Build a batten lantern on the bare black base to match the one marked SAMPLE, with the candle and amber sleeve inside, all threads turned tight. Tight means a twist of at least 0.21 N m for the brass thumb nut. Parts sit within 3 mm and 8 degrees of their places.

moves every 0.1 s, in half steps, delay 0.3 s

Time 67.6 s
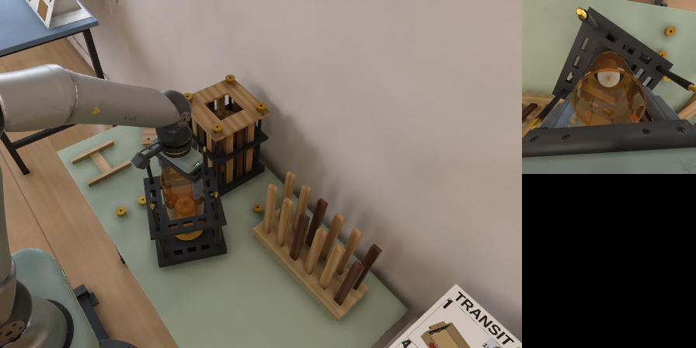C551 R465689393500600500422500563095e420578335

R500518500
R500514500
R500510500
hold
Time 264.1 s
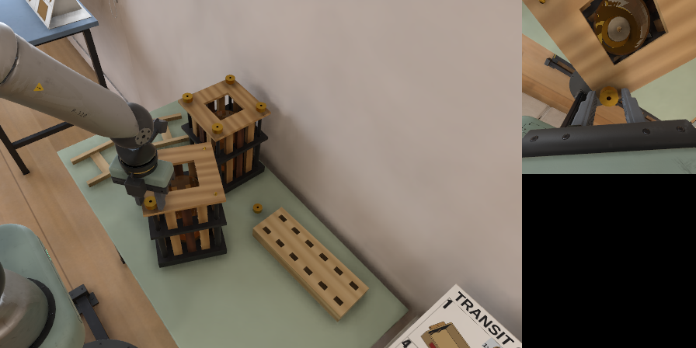C551 R453675371500600500600500495036e414547326

R500500500500392500500
R500500500500394500500
R500500500500394500500e511500492
R500500500498394500500
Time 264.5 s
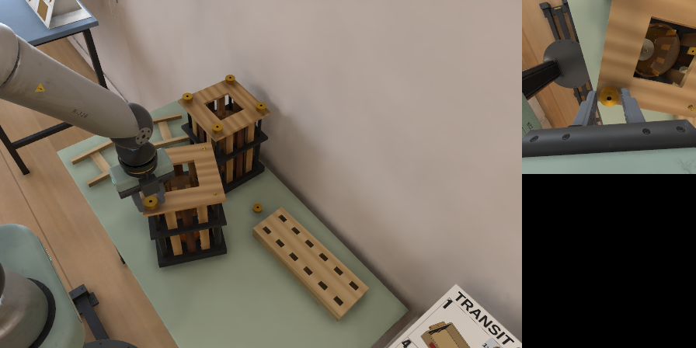C551 R453675371500600500572500569036e415547325

R500500500498394500500
R498500500500394500500
R500500500500394500500
R500500500500394500500
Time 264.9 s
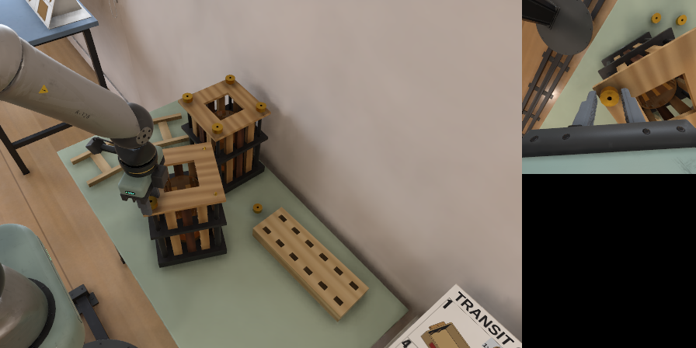C551 R453675371500600500498500600036e416547324

R500500500500392500500
R500500500500392500500
R500500500500394500500
R500500500500394500500
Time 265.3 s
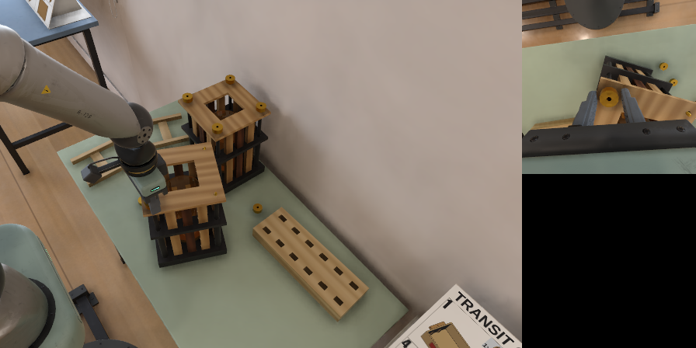C551 R453675371500600500426500567036e417547323

R500500500500394500500
R500500500500394500500
R500500500500394500500
R500500500500392500500
